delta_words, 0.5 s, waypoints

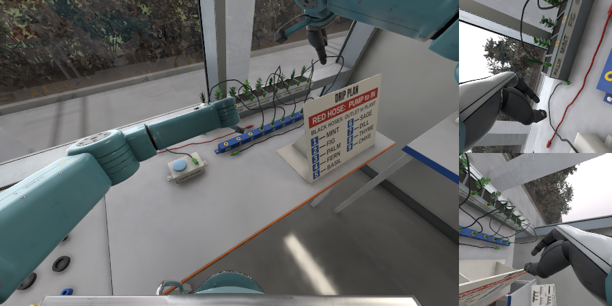R 261 177 507, 55 83 3, 16 -14 98, 11, tips 15 28 125, 16 65 125, 7 43 74. L -119 413 478, -52 85 8, 18 20 -96, 10, tips 15 -29 125, 15 -64 125, 6 -43 74. Base. Head 0 50. Camera 553, 0 77 64, 100 0 0

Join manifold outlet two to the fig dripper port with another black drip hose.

R right 0 tipaway 0 open 1t500499500i500500500m500500500 L right 0 tipaway 0 open 1t500500500i500500500m500500500 B507450511
